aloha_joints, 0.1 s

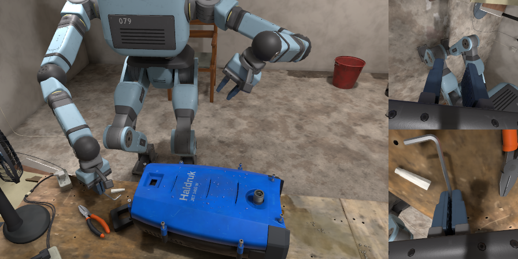R joints 63 3 -77 46 -117 79 -18, 726 -32 40, 0 0 -100, 87 -48 0, 3. L joints 60 58 -47 94 -71 95 -156, 588 377 359, -10 -56 -82, -14 -81 57, 28. Torso joints 150. Camera 1342 374 742, -81 -10 -57, -12 99 -1
[1.053, 1.021, -0.818, 1.645, -1.239, 1.658, -2.716, 0.30, 1.098, 0.044, -1.348, 0.796, -2.044, 1.377, -0.320, 0.03, 0.150]

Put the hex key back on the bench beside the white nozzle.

[1.053, 1.021, -0.817, 1.646, -1.239, 1.658, -2.716, 0.30, 1.084, 0.029, -1.354, 0.757, -2.048, 1.346, -0.338, 0.00, 0.150]
